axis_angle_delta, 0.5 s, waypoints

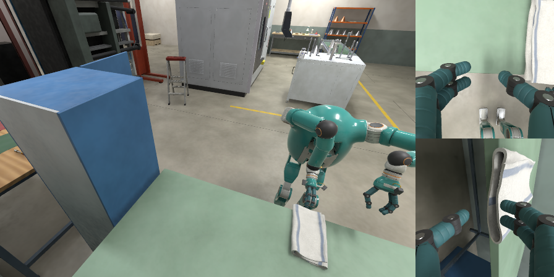R 480 -43 807, 86 1 -52, 52 -1 86, 41, tips 0 -29 145, 12 28 146, -12 28 146. L 544 182 986, 43 -6 -90, -1 -100 6, 36, tips 0 27 145, 12 -26 147, -12 -26 147. Base. Camera 1303 -335 1706, -76 -30 -57, -38 93 2

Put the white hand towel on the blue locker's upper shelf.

right position: 6.7 -0.1 -0.1; rotation: -0.31 -0.93 -0.18 2.0; gripper: 5.8; thumb: 0.0 -0.9 0.0; index: 0.0 0.9 0.0; middle: 0.0 0.9 0.0
left position: 0.0 0.0 0.0; gripper: 3.6; thumb: 0.0 0.0 0.0; index: 0.0 0.0 0.0; middle: 0.0 0.0 0.0
